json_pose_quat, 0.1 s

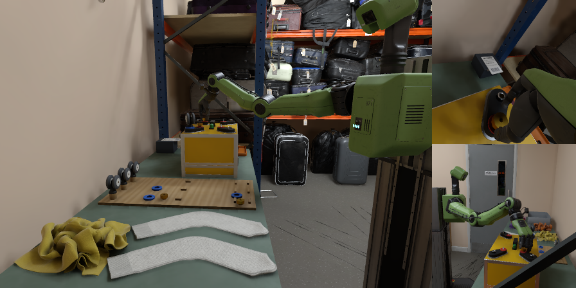R 530 -694 238, 3 1 -100, 34 -94 0, 23, tips 9 18 124, 15 68 125, 6 44 74, -10 40 66. Base. Camera 704 724 391, -16 -97 -20, -99 17 0
{"arm": {"position": [0.530, -0.694, 0.238], "rotation": [0.004, -0.985, -0.170, -0.016], "gripper": 0.023, "thumb": [0.009, 0.018, 0.124], "index": [0.015, 0.068, 0.125], "middle": [0.006, 0.044, 0.074], "ring": [-0.010, 0.040, 0.066]}, "base": [0.000, 0.000, 0.000]}

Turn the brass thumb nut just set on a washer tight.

{"arm": {"position": [0.545, -0.692, 0.237], "rotation": [0.007, -0.983, -0.183, -0.025], "gripper": 0.014, "thumb": [0.017, 0.028, 0.124], "middle": [0.006, 0.044, 0.073]}, "base": [0.000, 0.000, 0.001]}
